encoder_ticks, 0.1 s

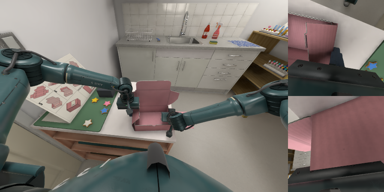R joints 88 27 -128 111 -159 65 -65, 492 -108 26, 69 3 -72, -5 100 -1, 2. L joints 98 31 -119 102 -88 62 -105, 441 119 69, 1 -3 -100, -9 99 -3, 0. Torso joints 403. Base. Head 6 43. Camera 111 8 535, 72 7 -69, 10 -100 0
3045,2354,590,3312,241,2782,1305,2,3163,2396,691,3210,1045,2754,851,0,403,0,0,2048,2113,2542

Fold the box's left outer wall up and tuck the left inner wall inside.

3033,2349,586,3306,212,2792,1318,1,3165,2376,693,3198,1052,2770,859,0,402,0,0,2048,2113,2542
